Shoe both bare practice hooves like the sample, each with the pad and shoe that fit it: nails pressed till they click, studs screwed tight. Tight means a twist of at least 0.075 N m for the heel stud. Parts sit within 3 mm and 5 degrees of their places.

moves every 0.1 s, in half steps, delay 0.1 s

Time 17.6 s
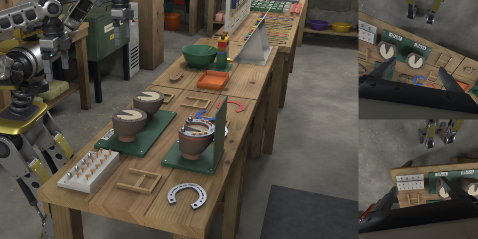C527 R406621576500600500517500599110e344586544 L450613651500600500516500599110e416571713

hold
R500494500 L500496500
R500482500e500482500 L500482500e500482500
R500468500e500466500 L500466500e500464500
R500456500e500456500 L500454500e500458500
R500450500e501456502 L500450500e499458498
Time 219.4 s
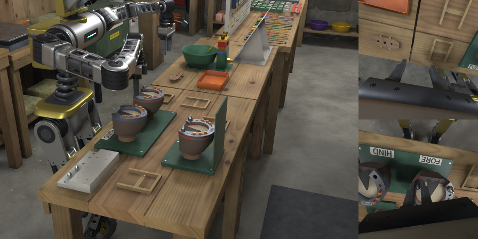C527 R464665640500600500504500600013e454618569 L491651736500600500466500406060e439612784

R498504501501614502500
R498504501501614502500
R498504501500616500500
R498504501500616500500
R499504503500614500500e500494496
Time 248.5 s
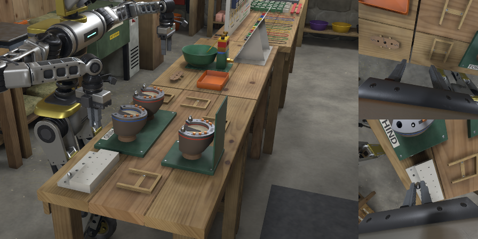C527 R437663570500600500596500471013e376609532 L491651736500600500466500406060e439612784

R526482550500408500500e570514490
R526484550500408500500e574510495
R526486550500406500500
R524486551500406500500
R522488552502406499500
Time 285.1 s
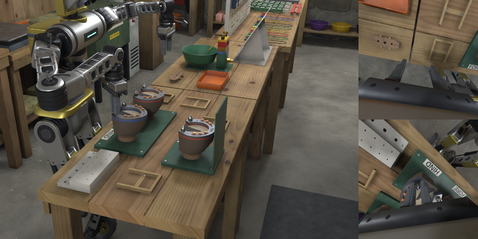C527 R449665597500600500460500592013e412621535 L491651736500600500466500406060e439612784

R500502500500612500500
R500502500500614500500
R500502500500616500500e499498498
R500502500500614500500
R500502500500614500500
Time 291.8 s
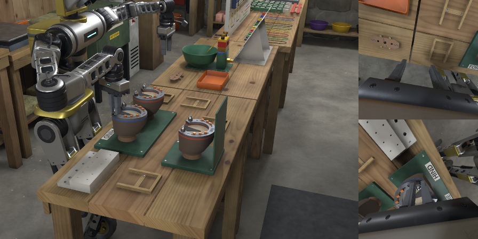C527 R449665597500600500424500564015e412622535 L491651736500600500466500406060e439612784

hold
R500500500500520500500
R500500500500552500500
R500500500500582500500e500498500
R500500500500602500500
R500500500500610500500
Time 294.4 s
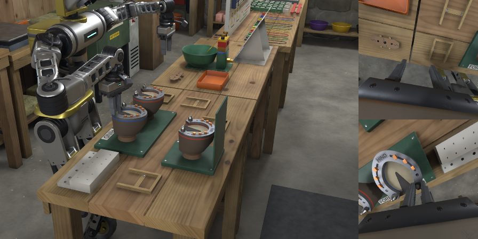C527 R449665597500600500428500431015e412625536 L491651736500600500466500406060e439612784

R500500500500614500500
R500500500500604500500
R500500500500584500500
R500500500500556500500
R500500500500526500500e499494498
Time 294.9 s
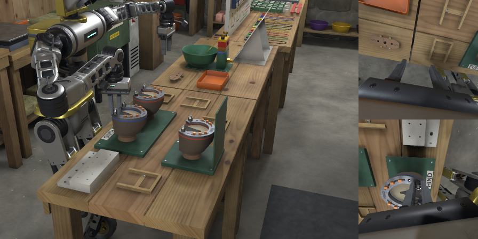C527 R449665597500600500401500511015e412627536 L491651736500600500466500406060e439612784

hold
hold
hold
R500500500500500500510
R500500500500500500508
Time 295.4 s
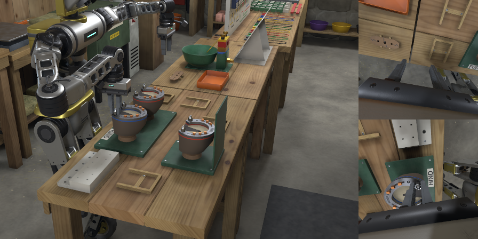C527 R449665597500600500403500523015e412626536 L491651736500600500466500406060e439612784

hold
hold
R500500500500480500500
R500500500500448500500
R500500500500420500500
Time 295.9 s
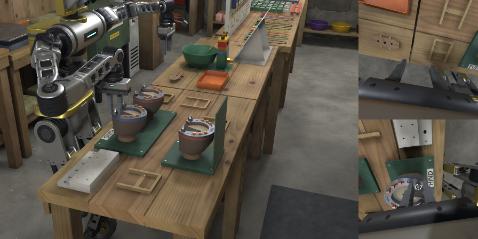C527 R449665597500600500401500517023e412626536 L491651736500600500467500406060e439612784

R500500500500400500500
R500500500500392500500
R500500500500388500500
R500500500500388500500
R500500500500388500500
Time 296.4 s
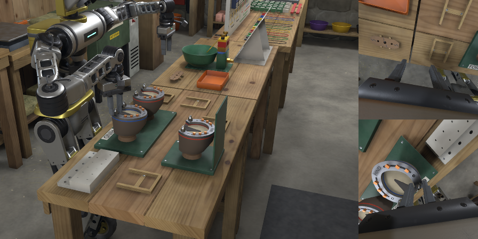C527 R449665597500600500428500431023e412626536 L491651736500600500467500406060e439612784

R500500500500388500500e501490497
R500500500500388500500
R500500500500388500500
R500500500502388499500
R500500500502388499500
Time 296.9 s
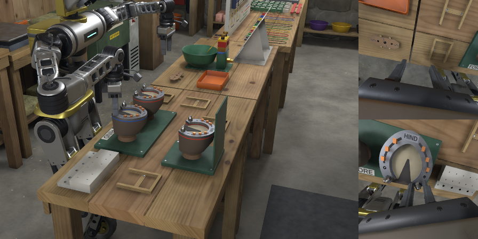C527 R449665597500600500526500403023e413624536 L491651736500600500467500406060e439612784

R500500500500388500500
R500500500500388500500
R500500500500388500500
R500500500500388500500e498492496
R500500500500388500500
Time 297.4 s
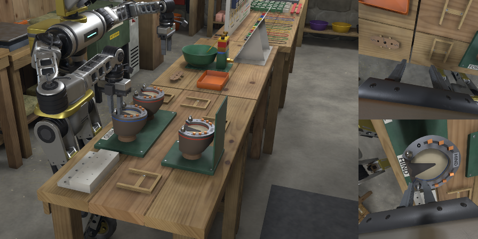C527 R449665597500600500597500477023e412624536 L491651736500600500467500406060e439612784

R500500500500388500500
R500500500500388500500
R500500500500388500500
R500500500500388500500
R500500500500388500500
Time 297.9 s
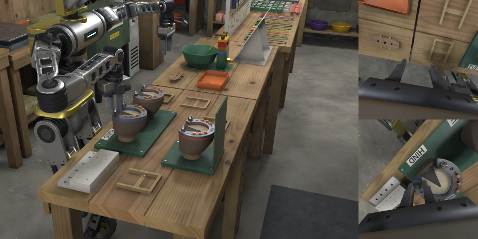C527 R449665597500600500558500581023e412623536 L491651736500600500466500406060e439612784

R500500500500388500500
R500500500500388500500e498490496
R500500500500388500500
R500498500500398500500
R500500500500416500500
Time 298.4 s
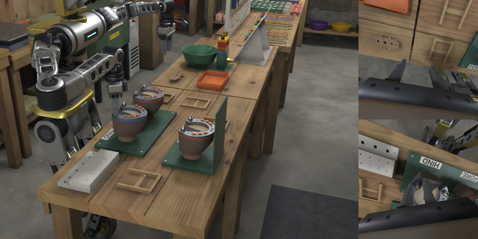C527 R449665597500600500466500594023e412621535 L491651736500600500467500406060e439612784

R500500500500444500500
R500500500500474500500
R500500500500494500477
hold
hold
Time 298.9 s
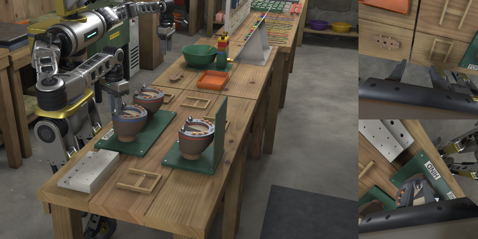C527 R449665597500600500429500570013e412621535 L491651736500600500467500406060e439612784

hold
R500500500500518500500
R500500500500552500500
R500500500500582500500
R500500500500600500500
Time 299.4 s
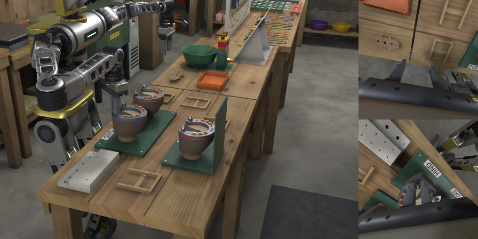C527 R449665597500600500451500587013e412622535 L491651736500600500467500406060e439612784

R500500500500608500500
R500500500500612500500
R500500500500612500500e500500500
R500500500500612500500
R500500500500612500500
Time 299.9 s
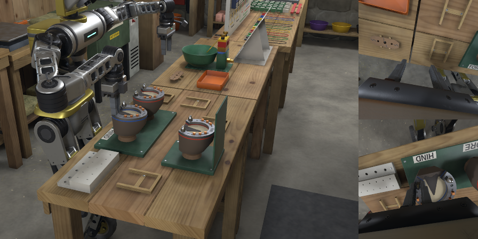C527 R449665597500600500550500587013e412622536 L491651736500600500466500406060e439612784

R500500500500612500500
R500500500500612500500
R500500500500612500500e499498498
R500500500500612500500
R500500500500612500500
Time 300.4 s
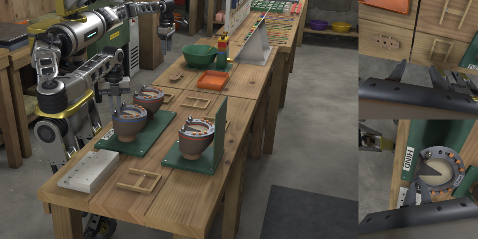C527 R448665597500600500600500508013e412623536 L491651736500600500466500406060e439612784

R500500500500612500500
R500500500500612500500
R500500500500614500500
R502500499500614500500
R502500499500612500500e499498498
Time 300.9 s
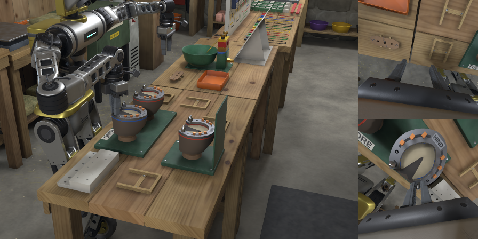C527 R448666597500600500545500411013e412625536 L491651736500600500467500406060e439612784

R501500502500612500500
R500500500500612500500
R500500500500612500500
R500500500500612500500
R500500500500612500500
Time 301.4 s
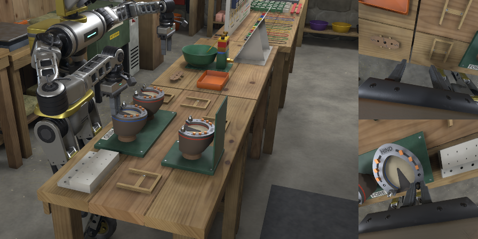C527 R448666597500600500452500412013e412625536 L491651736500600500467500406060e439612784

R500500500500612500500
R500500500500612500500
R500500500500602500500e500498500
R500500500500584500500
R500500500500556500500
